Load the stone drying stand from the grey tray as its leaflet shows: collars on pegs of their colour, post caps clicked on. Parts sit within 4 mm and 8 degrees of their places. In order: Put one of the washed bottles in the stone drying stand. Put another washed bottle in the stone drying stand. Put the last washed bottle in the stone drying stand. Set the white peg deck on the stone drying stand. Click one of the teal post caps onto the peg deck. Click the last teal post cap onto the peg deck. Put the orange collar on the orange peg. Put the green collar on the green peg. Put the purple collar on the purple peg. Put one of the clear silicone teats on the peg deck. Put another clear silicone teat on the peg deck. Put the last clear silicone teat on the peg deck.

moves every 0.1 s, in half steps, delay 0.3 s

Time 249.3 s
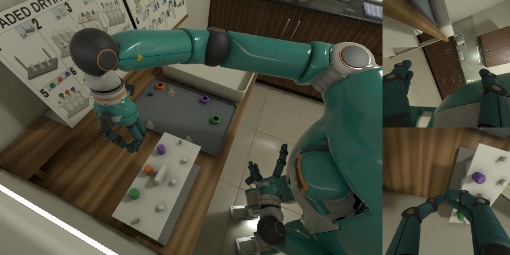C556 R465602305502599484599496484009t500487645i512513647m488512646e519570362 L574647320523513597540408503126t500575645i512426647m488426647e627656233

R522498398
R533506402500502500500
R540516420
R539522441
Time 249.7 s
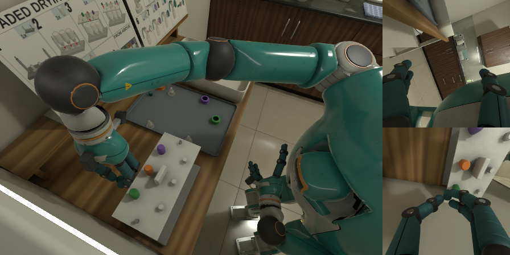C556 R467599282502599484598495482009t500487645i512513646m488512646e518565342 L574647320523513597540408503126t500575645i512426647m488426647e627656233

R527526470
R514524488499502498500
hold
R500504500
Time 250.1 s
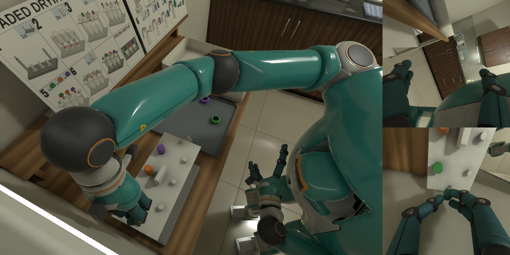C556 R474603266502599485598496481009t500487645i512513646m488512646e519566331 L574647319523513597540408503126t500575645i512426647m488426647e627656233

hold
R500500500
hold
hold
hold
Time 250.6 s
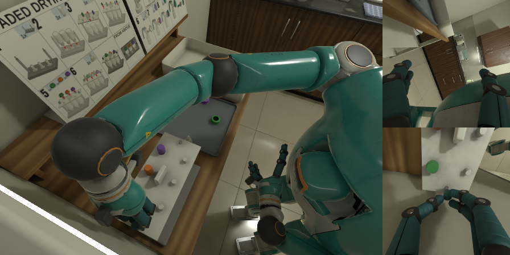C556 R475605265502599484598495480009t500487645i512513646m488512646e518568331 L574647320523513597540408503126t500575645i512426647m488426647e627656233

hold
R500506500501498504500
R500514500501498507500
R501516502501500504500
R500514503
R498512501
R500512500
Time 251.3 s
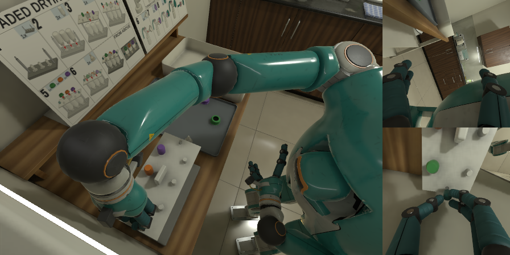C556 R475607265500599485598498481009t500487645i512513646m488512646e518569332 L574647320523513597540408503126t500575645i512426647m488426647e627656233

hold
R500502500
hold
hold
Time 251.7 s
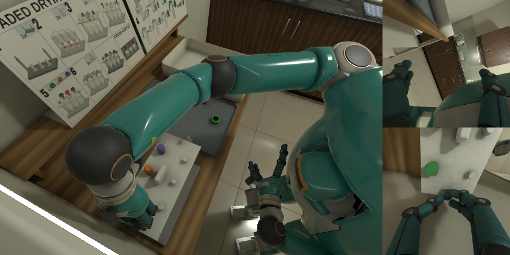C556 R475610266499599485598498481009t500487645i512513646m488512646e518571333 L574647320523513597540408503126t500575645i512426647m488426647e627656233

R500508500t500506498i500495499m500497499
R500518500t500510496i500493498m500494498
R500522500i500492498
R500522500t500510496i500491497m500493498
Rt500511496i500490497m500492498
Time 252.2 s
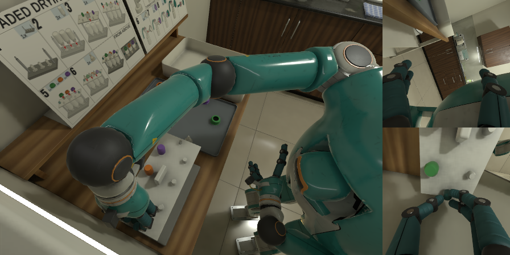C556 R475610266499599485598498481009t500487645i512513646m488512646e518571333 L574647320523513597540408503126t500575645i512426647m488426647e627656233

R500518500t500512495m500491497
Ri500490497m500492497
hold
hold
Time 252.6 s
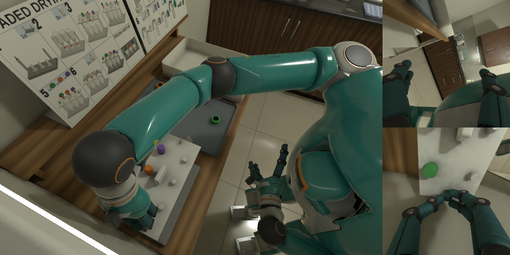C556 R475612266499599485598499481007t500488645i512513646m488511646e518572334 L575647320523513597540408503126t500575645i512426647m488426647e627656233

R500510500
R498502501
R500496500
R500492500
R500492500
Rt500511495i500491496m500493497
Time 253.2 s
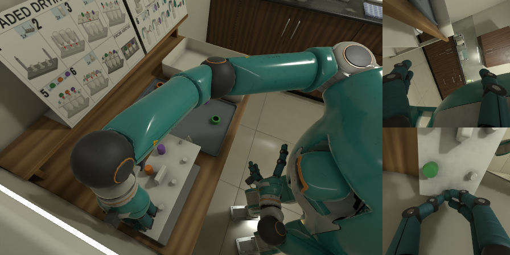C556 R475611266499599485598498481007t500488645i512513646m488511646e518572333 L575647320523513597539408503126t500575645i512426647m488426647e627656233

R500494500t500512495i500489496m500492497
hold
Rt500509496i500492497m500494498
Rt500503499i500497499m500498499
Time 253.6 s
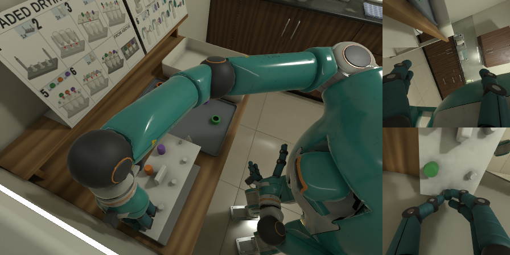C556 R475611266499599485598498481007t500488645i512513647m488511646e518571333 L574646319523513597540408503126t500575645i512426647m488426647e627656233

R500500500t500499500i500501500m500501500
Rt500497500i500502500m500503500
Rt500496500i500503499m500504500
Rt500496500i500504499m500505500
Rt500493500i500506499m500507500
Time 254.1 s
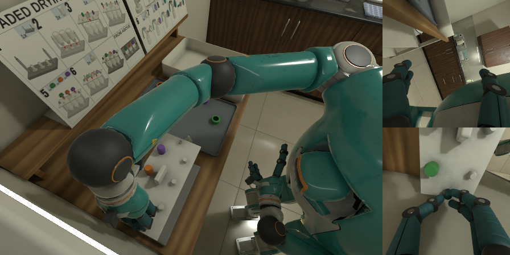C556 R475610266499599485598498481009t500487645i512515648m488512646e518571333 L574646320523513597540408503126t500575645i512426647m488426647e627656233

hold
Ri500503500m500504500
R501498502i500501500
R501484502
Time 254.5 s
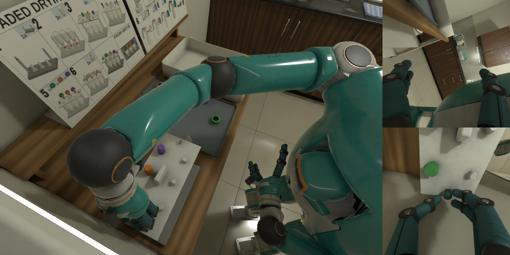C556 R475611266499599485598498481021t500481645i512520646m488518646e518571333 L574647320523513597540408503126t500575645i512426647m488426647e627656233

R500468506t500499500m500501500
R496454532503496500500
R493450560506492500500
R491462586508492501500
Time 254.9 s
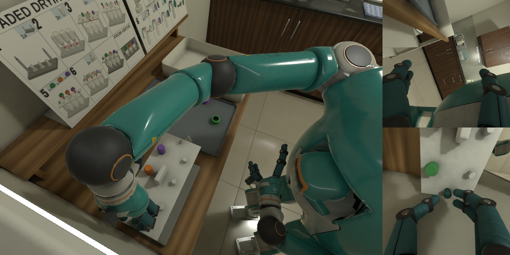C556 R475608266499599485598498481025t500478645i512521646m488520646e518570333 L574647320523513597540408503126t500575645i512426647m488426647e627656233

R490484600508492501500
R488500607507490499500e500492584
R488506607507490499500e507480586
R489512606507490499500e510486580
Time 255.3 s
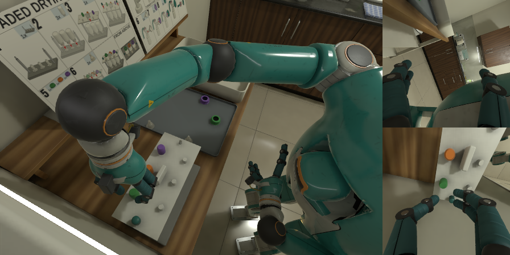C556 R474600280499599489599500486026t500478645i512521646m488521646e518565341 L574647319523513597540408503126t500575645i512426647m488426647e627656233

R489516606507490499500
R488522604509492498500
R488520604508492501500
R489524603508490501500
